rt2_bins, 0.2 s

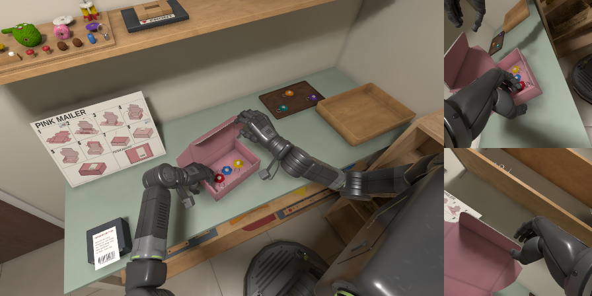R 513 -56 1092, 84 1 -54, 54 1 84, 25, tips 15 27 124, 21 67 125, 3 67 125, -12 68 122, -27 69 109. L 488 143 937, 0 -5 -100, -5 100 -5, 40, tips 15 -19 124, 21 -74 125, 4 -75 126, -12 -75 121, -28 -76 110. Base. Camera 156 289 1640, 48 -35 -80, -64 -77 -4

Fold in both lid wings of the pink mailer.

0 128 124 126 132 130 129 185 128 126 128 128 129 128 128 128 128 128 129 128 128 129 128 128 129 129 124 131 133 150 128 128 128 128 128 128 128 130 128 128 129 128 128 128 128 128 128 128
